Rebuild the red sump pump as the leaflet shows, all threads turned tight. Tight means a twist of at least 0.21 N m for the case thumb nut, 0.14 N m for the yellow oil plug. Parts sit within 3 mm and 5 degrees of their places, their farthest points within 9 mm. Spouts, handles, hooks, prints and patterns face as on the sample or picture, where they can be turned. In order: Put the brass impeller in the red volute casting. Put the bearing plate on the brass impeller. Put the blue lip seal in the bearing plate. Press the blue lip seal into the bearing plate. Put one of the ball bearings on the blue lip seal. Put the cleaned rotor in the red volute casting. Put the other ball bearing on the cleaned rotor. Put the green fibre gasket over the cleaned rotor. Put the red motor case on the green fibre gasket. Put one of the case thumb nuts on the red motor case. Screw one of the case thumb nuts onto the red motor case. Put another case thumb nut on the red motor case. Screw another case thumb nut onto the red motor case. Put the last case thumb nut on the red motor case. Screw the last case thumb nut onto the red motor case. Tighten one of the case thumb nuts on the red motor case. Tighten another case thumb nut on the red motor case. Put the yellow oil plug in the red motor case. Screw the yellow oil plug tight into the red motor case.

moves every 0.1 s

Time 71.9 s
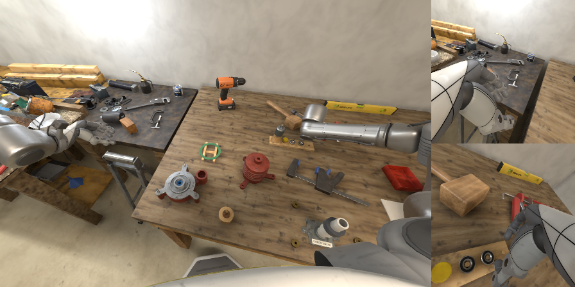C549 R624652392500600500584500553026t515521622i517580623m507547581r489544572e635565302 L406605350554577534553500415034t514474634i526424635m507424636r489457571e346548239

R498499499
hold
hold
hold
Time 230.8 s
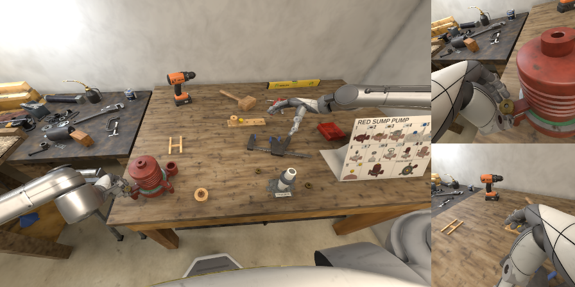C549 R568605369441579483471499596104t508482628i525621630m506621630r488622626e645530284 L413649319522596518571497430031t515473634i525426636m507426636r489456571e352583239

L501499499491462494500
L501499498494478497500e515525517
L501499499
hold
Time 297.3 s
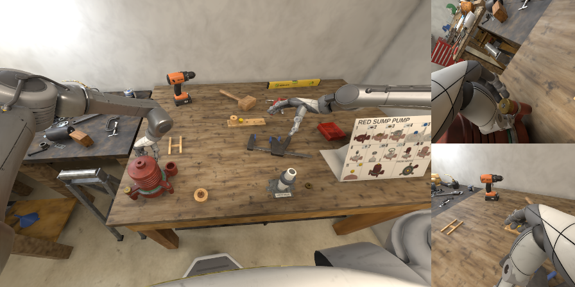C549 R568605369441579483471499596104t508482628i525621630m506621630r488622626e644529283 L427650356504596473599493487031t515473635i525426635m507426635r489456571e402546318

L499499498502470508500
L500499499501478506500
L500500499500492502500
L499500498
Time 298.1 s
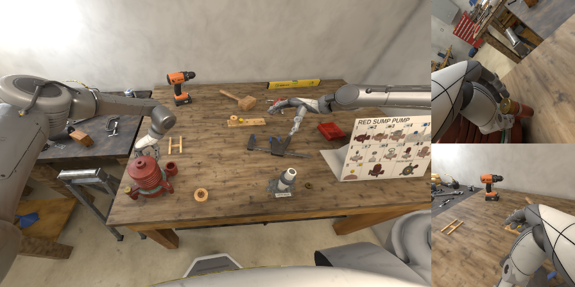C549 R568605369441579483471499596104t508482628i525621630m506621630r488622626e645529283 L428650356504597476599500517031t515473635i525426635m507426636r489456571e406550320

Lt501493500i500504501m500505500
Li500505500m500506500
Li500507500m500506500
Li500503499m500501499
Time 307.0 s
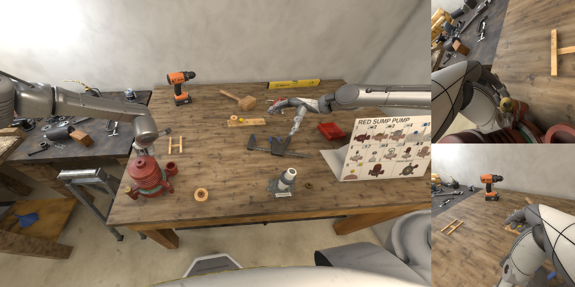C549 R568605369441579483471499596104t508482628i525621630m506621630r488622626e645529284 L427650356503597476573482434023t515470634i525426636m506434634r489453560e391539312

Lt499504500m501490501r500501505
Li501498500m501490501r500501506
Li501501500r500501506
Li501503500m500499500r500501505
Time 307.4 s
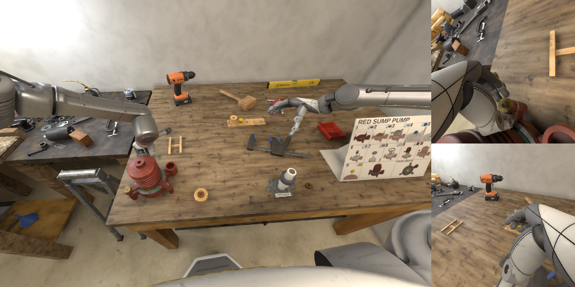C549 R568605369441579483471499596104t508482628i525621630m506621630r488622626e644529283 L427650356503597476573481435034t515473634i526424635m507423635r489455567e391539312

Lm500502500r500502504
Lt500499500r500502503
hold
L499499499500498500500
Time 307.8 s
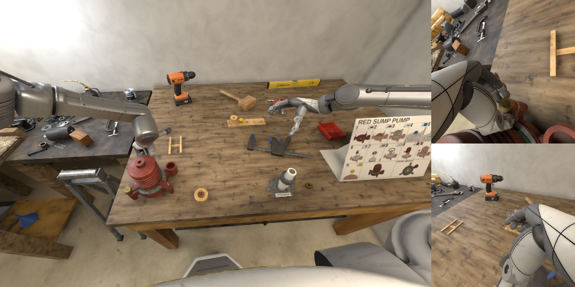C549 R568605369441579483471499596104t508482628i525621630m506621630r488622626e645529283 L427650356504597476574481435031t515473634i526426635m507426635r489457571e391539312

L499500499500480505500
L499500499499460510500e530516519
L500499500498450512500
L501499500497448513500
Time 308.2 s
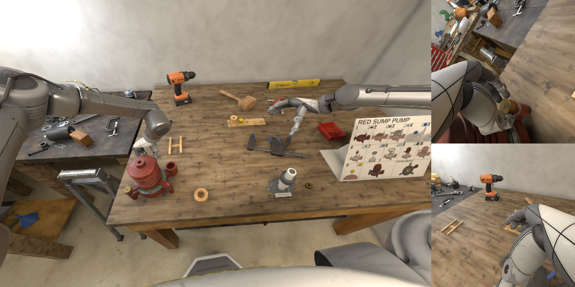C549 R568605369441579483471499596104t508482628i525621630m506621630r488622626e644529283 L427650356504597477599493488031t515473634i526426635m507426635r489457571e399544317

L500500498497448513500
L499500498497450513500
L499500498498468508500
L500499498500489503500
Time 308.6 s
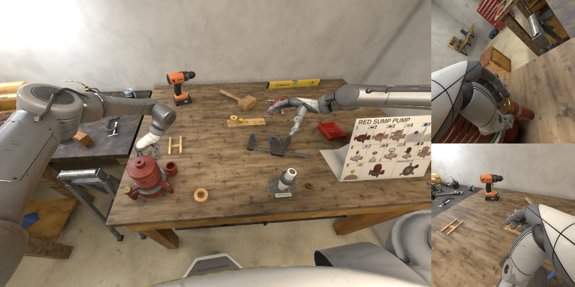C549 R567605369441579483471499596104t508482628i525621630m506621630r488622626e645529283 L427650356503597476589508545031t515473634i526426635m507426635r489457571e409555320

hold
L500499498500500500500
hold
Li500501500m500501500
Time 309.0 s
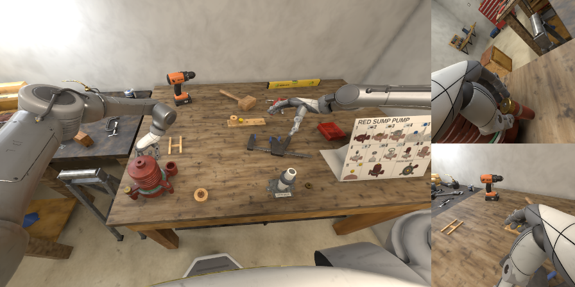C549 R568605369441579483471499596104t508482628i525621630m506621630r488622626e644529283 L428650356503597476589508545031t515473634i526426635m507426635r489457571e409556321

Lt500497500i500505500m500504500
hold
Lt501497500i500505500m500504500
Lt500497500i500505500m500504500
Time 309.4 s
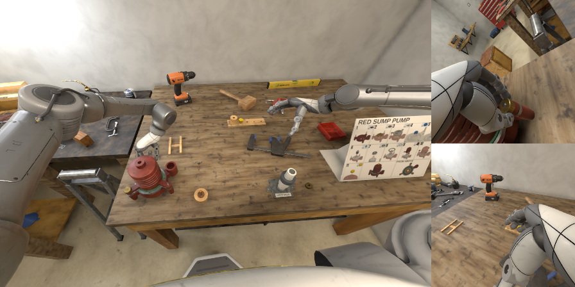C549 R568605369441579483471499596104t508482628i525621630m506621630r488622626e645529283 L428650356503597476589508545024t515470634i526430636m507430635r489457571e409556321

Lt500501500i499500500m500504500
Lm500504500
Lt500500501i499502499m500499500
Lt501488497i499509498m500505498r500500499
Lt502477493i499514496m499509495r500500497
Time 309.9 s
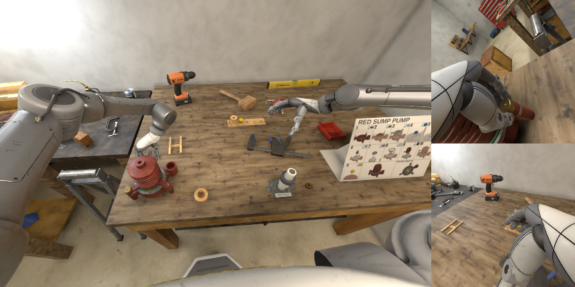C549 R568605369441579483471499596104t508482628i525621630m506621630r488622626e645529283 L428650356503597476589508545021t515469634i526431636m507433635r489457571e409556321

Lt502479493m499509496
Lt502478493i498514496m499509496r500500497
L498499499500501499500t502475491i497516495m500510496r500500497
L498499499501510497500t503472490i496517494m500511496r500500497
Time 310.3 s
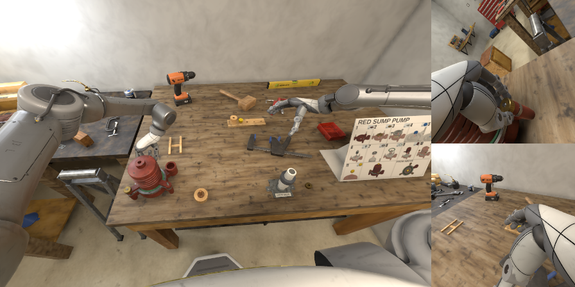C549 R568605369441579483471499596104t508482628i525621630m506621630r488622626e644529283 L427650356504597476589508545018t516468634i526432636m506435634r489457567e409556321

L499499499501520495500t503470488i496518493m500511495r500499497
L499499499501525494500t503469487i497519493m500511495r500499497
L499499499501526494500t503469488r500499497
L499499500502527493500t503470488r500499497
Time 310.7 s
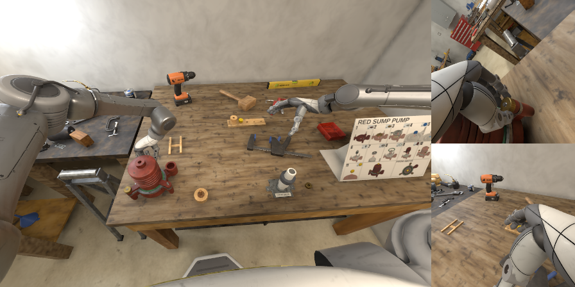C549 R567605369441579483471499596104t508482628i525621630m506621630r488622626e644529284 L427650356503597476600499508017t516467634i526431636m507436634r489456563e405550320

L499499500502527493500t502470488
L499499500501527493500t503470488m499509496r500499498
L500499501501527493500t503469487i496521492r500498499
L500499502502527493500t502469487m500506497e487488493
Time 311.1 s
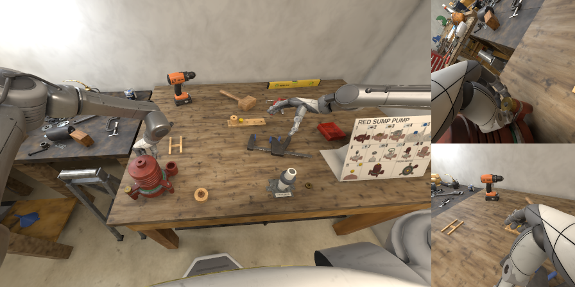C549 R568605369441579483471499596104t508482628i525621630m506621630r488622626e645529284 L427650356503597476596491473016t516467634i526431636m506440633r489454561e399544317

L501499502502527492500t502470488m500504498
L501498502501526492500t502470488i497522492
L502498503501525493500t502471488i497523491m500502499
L503499503501517495500t502471488i498524491
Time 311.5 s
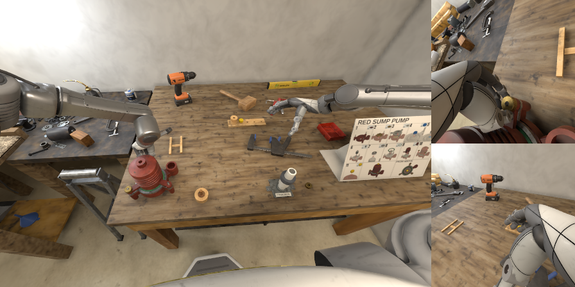C549 R568605369441579483471499596104t508482628i525621630m506621630r488622626e645530285 L427650356503597476576482437014t516466633i524430636m506442632r489453560e393540314

L504499503501507497500t501471488m501500500
Lt501471488
Lt501471488m500499501
L505499502500501499500t501476491i497519494
Lt500491497i499507498
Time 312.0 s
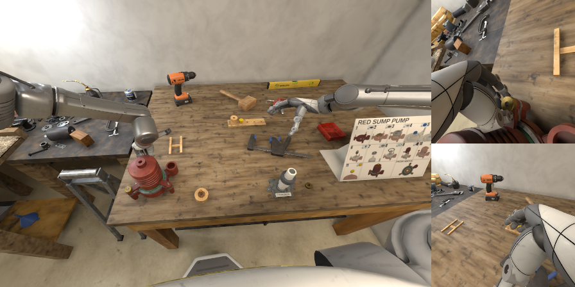C549 R568605369441579483471499596104t508482628i525621630m506621630r488622626e645530284 L427650356503597476574482435014t516466633i526430636m506441632r489453560e391540312

Lt500501500i499500500m500500499
L504499502i500500499
Li500500499m500499500
Lt500500499i500500499
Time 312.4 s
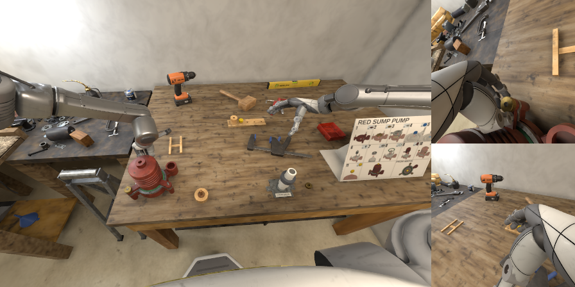C549 R568605369441579483471499596104t508482628i525621630m506621630r488622626e645529284 L427650356503597476574482435018t515469634i526428636m506440632r489453560e391540312

Lt500502500i500498500m501497500
Lt499505500i500495500m501490501r500501503
Lt499506500m502486502r500502506
Lt499503501i500498500m502486503r500503507
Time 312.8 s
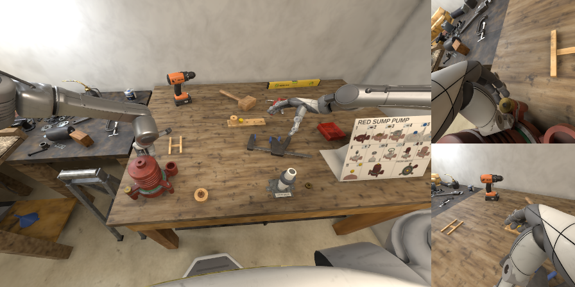C549 R568605369441579483471499596104t508482628i525621630m506621630r488622626e645529284 L427650356504597476574481435032t515474634i526423636m507428634r489455565e391539312

Li500502500m501490502r500502507
Lm500498501r500501505
Lt500499500m499502500
Lm499504500
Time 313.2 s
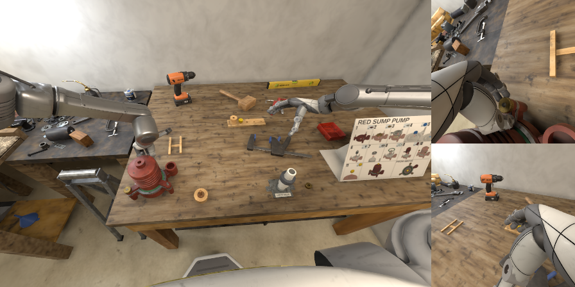C549 R568605369441579483471499596104t508482628i525621630m506621630r488622626e645529283 L427650356504597476573482435032t515473634i526426636m507424635r489456571e391539312

Lr500500501
hold
hold
L499493500500495500500
L498487501500489500500
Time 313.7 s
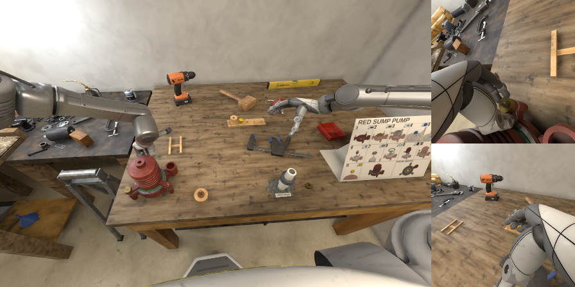C549 R568605369441579483471499596104t508482628i525621630m506621630r488622626e645529283 L427650356504597476574481436031t515473634i526426636m507426635r489456571e391539312

L498481503500487500500
L498477505500487500500
L498480504500490500500
L498485503500493500500
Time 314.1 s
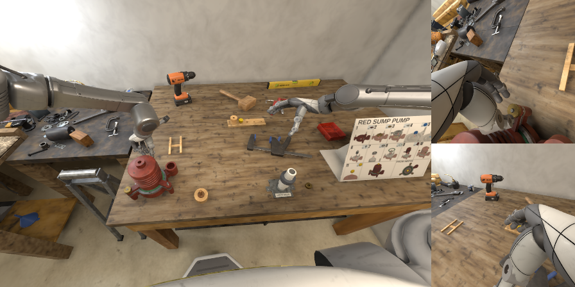C549 R568605369441579483471499596104t508482628i525621630m506621630r488622626e645529283 L427641358508597478586482452031t515473634i526426636m507426635r489456571e391535312

L498492501
hold
hold
hold
L500501498500495501500
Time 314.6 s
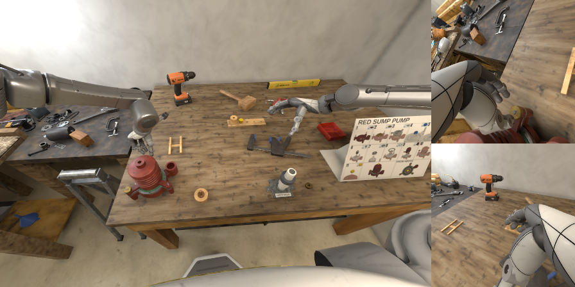C549 R568605369441579483471499596104t508482628i525621630m506621630r488622626e645529283 L427639359509597478587482454031t515473634i526426636m507426635r489456571e391535311

L500502498499489503500
L500503498499486505500
L500504497499484505500
L499504497498484505500
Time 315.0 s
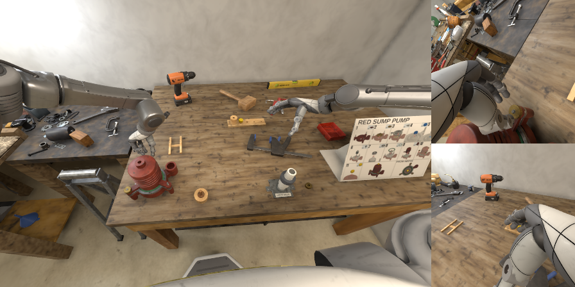C549 R568605369441579483471499596104t508482628i525621630m506621630r488622626e645529283 L427640359508597478594486470031t515473634i526426636m507426635r489456571e395537315

L500504498498484505500
L500503498499484505500e517510510
L499503497499484505500
L500504497499484505500
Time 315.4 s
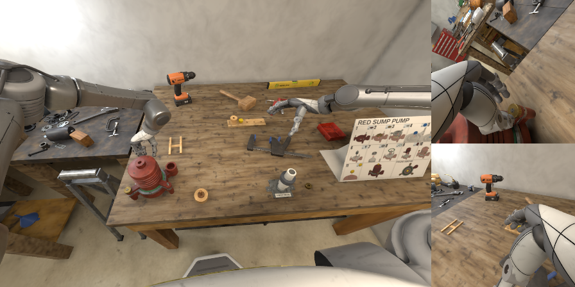C549 R568606369441579483471499596104t508482628i525621630m506621630r488622626e645529283 L427643358506597478600494498031t515473634i526426636m507426635r489456571e401541318

L500504498498484505500
L500504498498484505500
L500504498499484505500
L499508497499487504500
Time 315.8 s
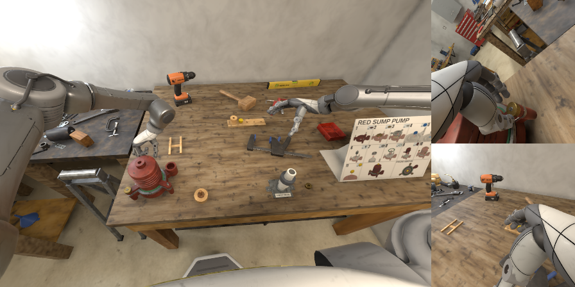C549 R568606369441579483471499596104t508482628i525621630m506621630r488622626e644529283 L427645358504597477597502523031t515473634i526426636m507426635r489456571e406547320

L499512495499492502500
L499513495500496501500
L500511496
L500506497
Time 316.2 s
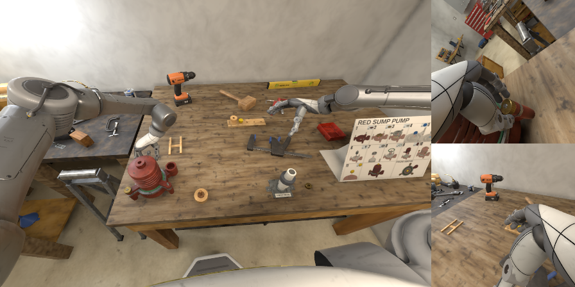C549 R568606369441579483471499596104t508482628i525621630m506621630r488622626e645529283 L428650356503597476595504530031t515473634i526426636m507426635r489456571e408552321

hold
hold
Lt500498500i500502500m500501500
Lt501495500i500505500m500505500
Li500506500
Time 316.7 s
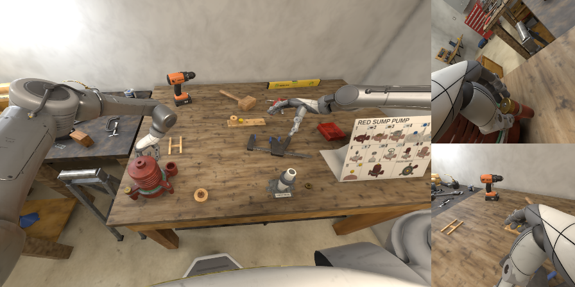C549 R568606369441579483471499596104t508482628i525621630m506621630r488622626e644529283 L428651356503597476595504530029t515472634i526427636m507426635r489456571e408553321

Lt501495500i500506500m500505500
Lt500501500i499501500m500505500
Lm500505500
Lt500498499i499503499m500501500
Lt502483496i499510497m500506497r500500498
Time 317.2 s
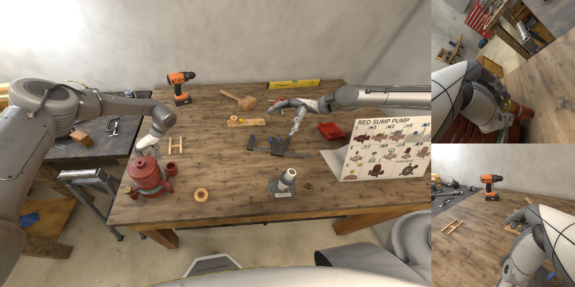C549 R568606369441579483471499596104t508482628i525621630m506621630r488622626e645529283 L428651356503597476595504530023t515470634i525430636m507433636r489456571e408552321

Lt503472491i498516495m499511494r500500497
Lt503471490i498516495m499513494r500500497
Lt503472490i497516495r500500497
Lt503472489i497517494r500500497
L499499499500502500500t503471489m500513494r500500497
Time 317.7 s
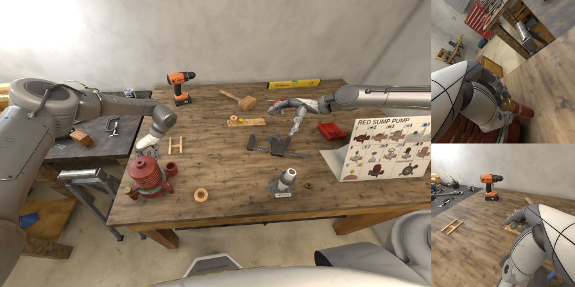C549 R568606369441579483471499596104t508482628i525621630m506621630r488622626e644529283 L428651356503597476595504530019t516467634i526431636m506434635r489456568e408552321

L499499498500510497500t503470488i497518494r500500497
L499499498501520495500t503470488r500499497
L499499499501524494500t503469488i497519494m500513494r500499497
L499499500501525494500t503468487i497521493m500513494r500499497
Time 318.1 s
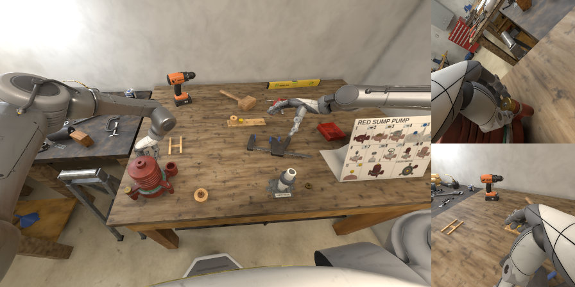C549 R568606369441579483471499596104t508482628i525621630m506621630r488622626e644529284 L427651356503597476600498506017t516467634i525430636m506436634r489456563e405549320

L499500501501525494500t503464484i497523491m500513493
L499500501501525493500t504463483i497524490r500499498
L499499502502525493500t503464483m499511494
L500498504502525493500t503465484i498525490m499508496r500498499
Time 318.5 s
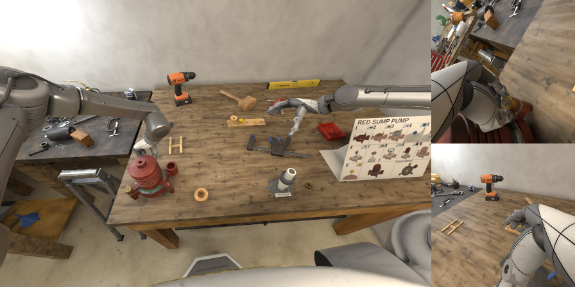C549 R568606369441579483471499596104t508482628i525621630m506621630r488622626e645530285 L427651356503597476594489469014t516465633i524430636m507441632r489454561e399544318

L501498504502526493500t503465484m499505498
L502498504502524493500t503465484
L503498504501515495500t503464483m500502499
Lt503464483
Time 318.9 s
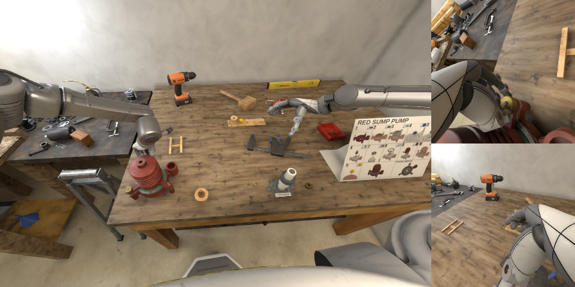C549 R568606369441579483471499596104t508482628i525621630m506621630r488622626e645530285 L427651356503597476579483442013t516465634i529430636m506443631r489453560e393540314

Lt503464483m501501500
Lt503464483i493526490
Lt502472489i494520493
L503498503500501499500t500490497i499507498m500501499
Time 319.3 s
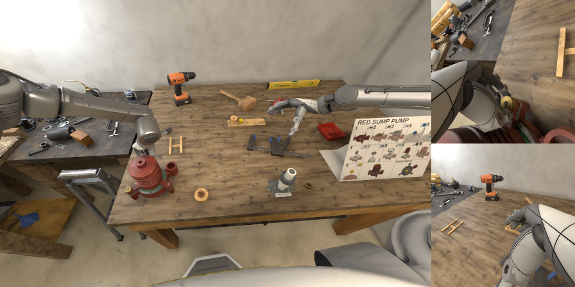C549 R568606369441579483471499596104t508482628i525621630m506621630r488622626e645530285 L427651356503597476579483441013t516465634i527430636m506442632r489453560e393540314

L503498503t500501500i502500500m500500499
hold
Li501500500m500499500
Lt500500499i500500499m500498500
Lt500502499i500498499m500496500
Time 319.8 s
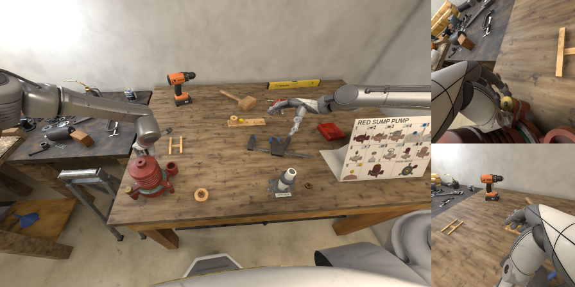C549 R568606369441579483471499596104t508482628i525621630m506621630r488622626e645530284 L427651356503597476579483441017t516468634i529428636m505442632r489453560e393540314

Lt499506499i499494499m500488501r500501503
Lt499506501i498494500m501484503r500503506
Lt499504501i498498500m502483503r500503507
Lt500501501i498502500m502488502r500502507
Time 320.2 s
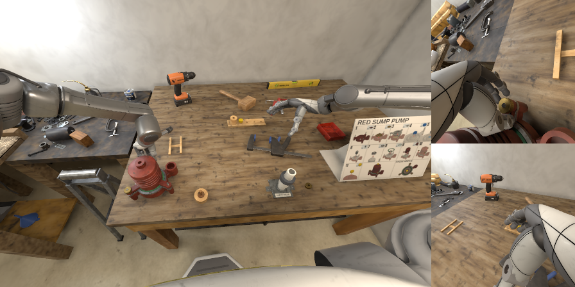C549 R568606369441579483471499596104t508482628i525621630m506621630r488622626e644530284 L428651356504597476578483440034t515474634i527422635m506426634r489456565e393540313

Li499504500m501498501r500501505
Lt500499500m500504500
Lr500500502
hold
